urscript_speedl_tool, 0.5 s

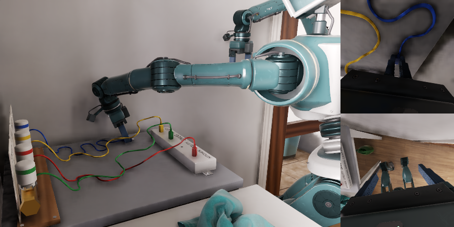R 286 182 1260, 0 100 0, 66 0 75, 110. L -162 403 1065, 33 94 11, -32 0 95, 13. Base. Camera 418, 0 28 96, 100 0 0

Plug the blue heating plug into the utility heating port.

speedl(in_tool([0.000, 0.000, 0.000, 0.00, 0.00, 0.00]), a=5) # right
rq_move(0) # right
speedl(in_tool([-0.052, -0.004, -0.116, 0.09, 0.49, -0.15]), a=5) # left
rq_move(255) # left
set_base([0.000, 0.000, 0.000])
